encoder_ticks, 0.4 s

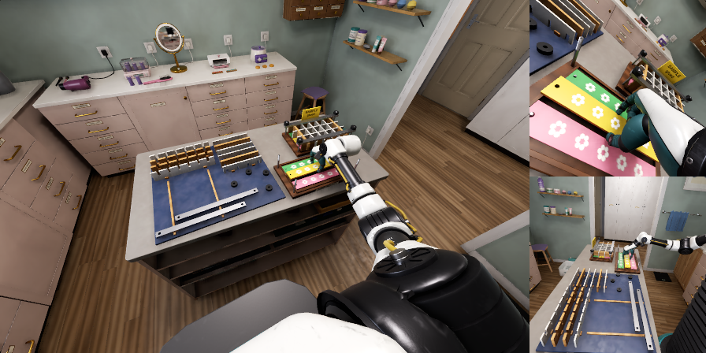R joints 20 40 74 42 -59 -8, 521 -521 50, 3 -1 -100, 100 -5 3, 25, tips 15 20 125, 15 74 125, 6 45 63, -10 43 55, -22 42 51. Torso joints 433. Base. Head -26 48. Camera 63 -41 674, 60 -29 -75, -44 -90 0
2276,2498,2888,2525,1378,1952,25,15,20,125,15,74,125,6,45,63,-10,43,55,-22,42,51,433,0,0,2048,1753,2594

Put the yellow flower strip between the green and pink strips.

2274,2500,2887,2523,1382,1970,9,16,30,123,16,64,123,6,45,63,-10,43,56,-22,42,51,433,0,0,2048,1754,2594
